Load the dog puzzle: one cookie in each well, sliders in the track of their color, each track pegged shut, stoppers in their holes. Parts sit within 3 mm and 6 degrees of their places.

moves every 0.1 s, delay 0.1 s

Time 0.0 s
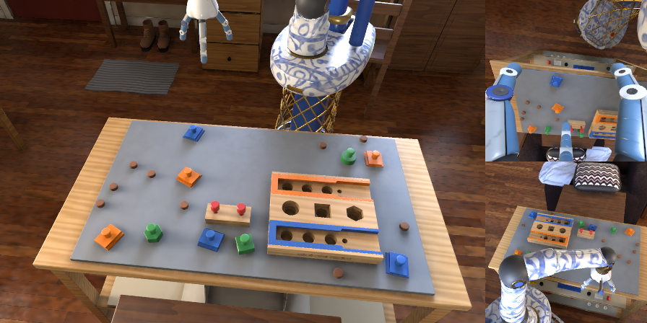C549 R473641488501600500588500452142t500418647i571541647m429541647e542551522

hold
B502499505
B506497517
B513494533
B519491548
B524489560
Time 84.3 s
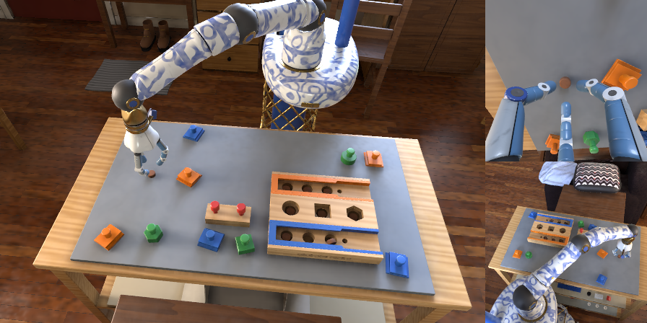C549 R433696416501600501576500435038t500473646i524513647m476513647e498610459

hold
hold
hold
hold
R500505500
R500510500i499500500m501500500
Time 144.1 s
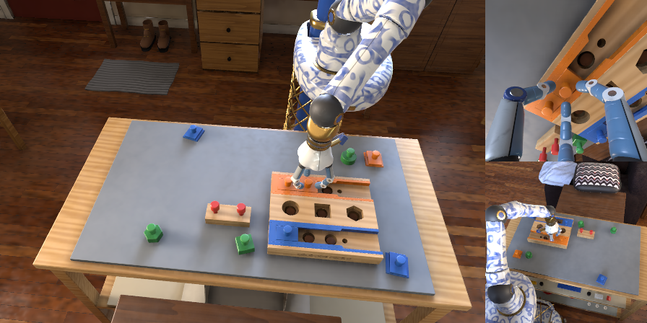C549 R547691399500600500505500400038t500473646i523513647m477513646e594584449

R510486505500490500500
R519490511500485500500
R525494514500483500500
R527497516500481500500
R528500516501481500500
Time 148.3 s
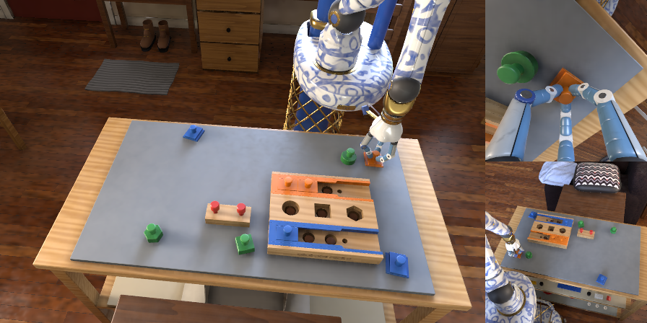C549 R604702433500600500600500500012t500486645i511507646m488507645e609567471

R500494500
R500489500500501500500
R499487499500505500500
R497488497500510500500
R494488493500515500500
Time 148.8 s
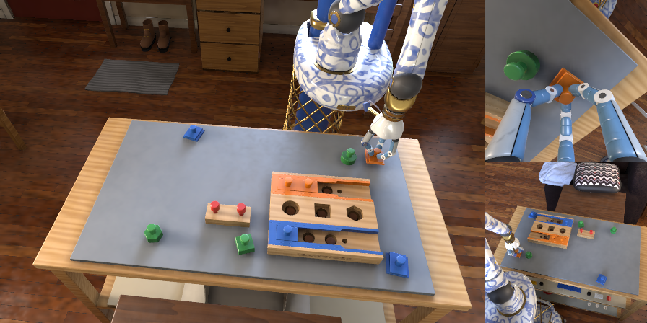C549 R604698433500600500600500497012t500486645i511507646m488507645e608565474

R492488489501518500500
R489488485501519500500
R487489483500520500500
R486490482500520500500
R486491482500519500500
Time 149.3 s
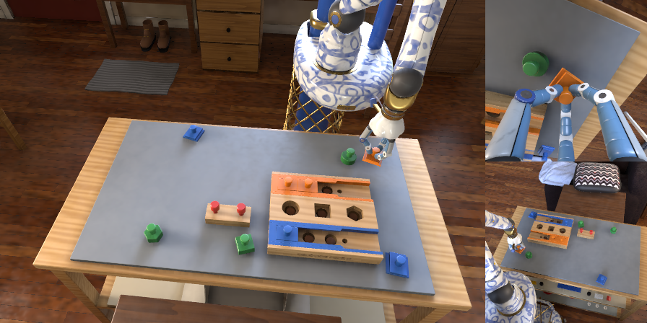C549 R600692427500600500594500466012t500486645i511507646m488507645e609564475

R487492482500519500500
R487493481500519500500
R486493481500519500500
R486494481500519500500
R486493481500519500500e504509491
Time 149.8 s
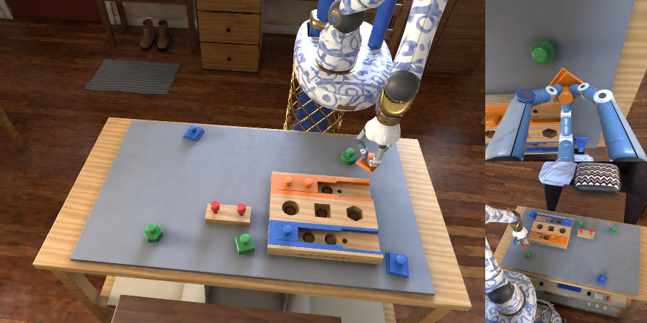C549 R593688417501600501577500436012t500486645i511507646m488507645e609567471

R486494482500519500500
R486494481499519500500
R485495481499519500500
R486497481500520500500
R486499481500519500500
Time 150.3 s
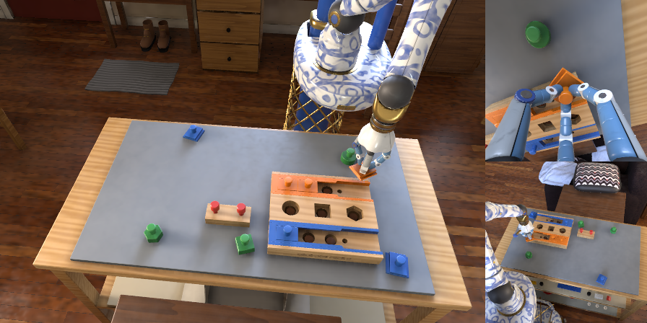C549 R586685407501600500550500413012t500486645i511507646m488507645e610571466

R486502481500519500500i477485483
R487505483500519500500
R491508488500519500500
R494510492499519500500e504513490
R497509496499515500500e505510494
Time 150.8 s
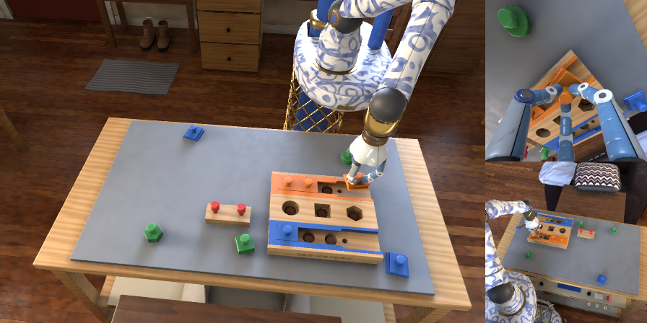C549 R579687398501600501517501401012t500486645i512506646m488507645e609579458

R499506499499510500500e504506497
R500502500499505500500
R500500500500502500500
R500500500
hold
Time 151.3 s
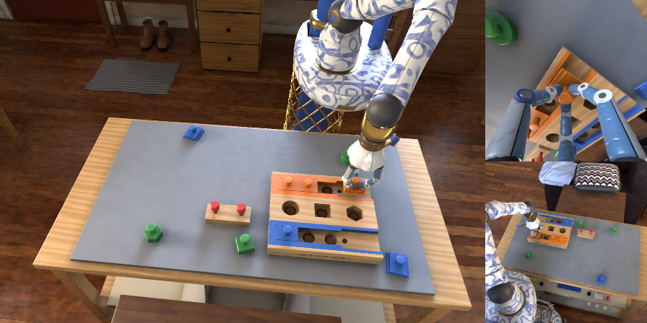C549 R579689397501600500500500400012t500486645i512506646m488507645e611582456

hold
hold
R499504500500499499500
R499508500501499498500
R499509500
R500508500
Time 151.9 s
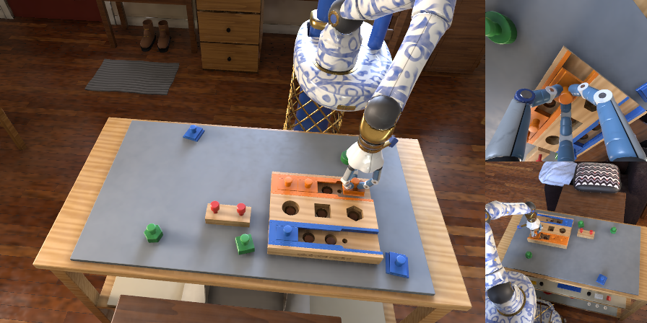C549 R578691397502600501501501400012t500486645i512506646m488507645e610583455

R500508500
R500510500
R500507500
hold
hold
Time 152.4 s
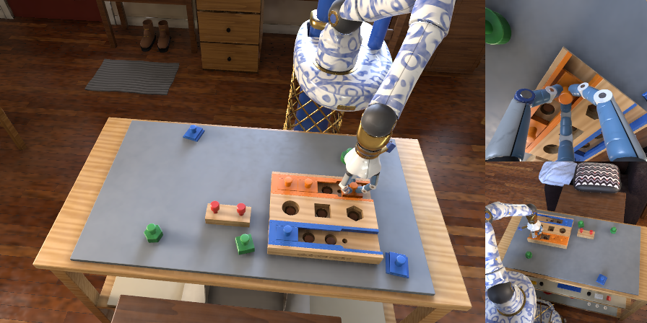C549 R578696397503600501501501400012t500486645i512506646m488507645e610585453

R492501501
R484501502
R474501503m522486485
R468501504
R469501504
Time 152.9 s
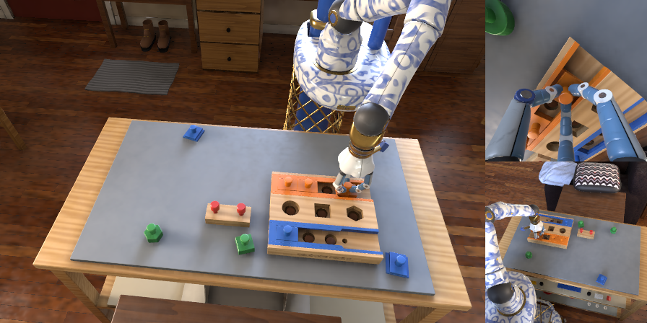C549 R573696397503600501501501400012t500486645i512506646m488507645e606585452

R474501503e489503494
R482501502
R488501502
hold
hold
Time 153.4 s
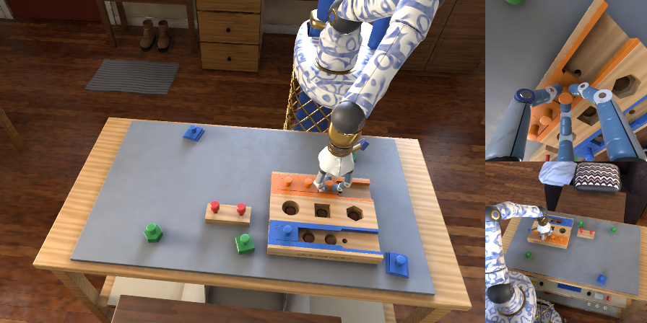C549 R561696398503600501501501400012t500486645i512506646m488506645e601585450

R498500501t500514493i482489488m517490489
Rt500505498i493496497m506496497
R498499501t500499500i501500500m499500500
Rt500499500i501500500m499500500
Rt500498500i501500500m499501500
Rt500498500i501500500m498501500
Rt500494500i505503499m495503500
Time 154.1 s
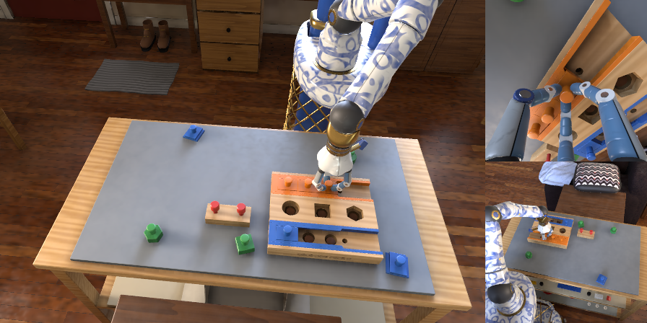C549 R561695398503600501501501400017t500483646i515508647m487507645e600585450

Rt500494500i507505499m493504500
Rt500495501i507505500m494504501
Rt500497501i503503501
R500498500t500496501i502502501m496503501
R500495500m495503501
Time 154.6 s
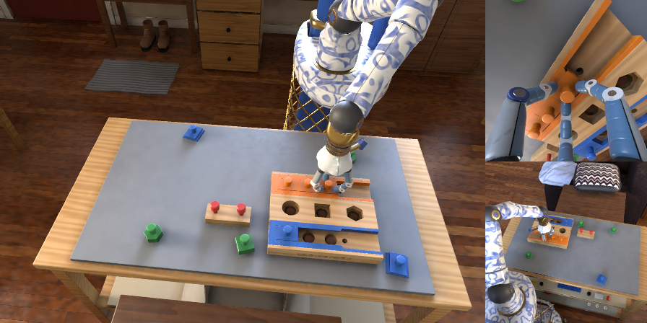C549 R561695398503600501501501400032t500477646i522513646m480511646e600585450

R500491500i501500500m497502501
R500486500
R497482502
R489481507
R478484514
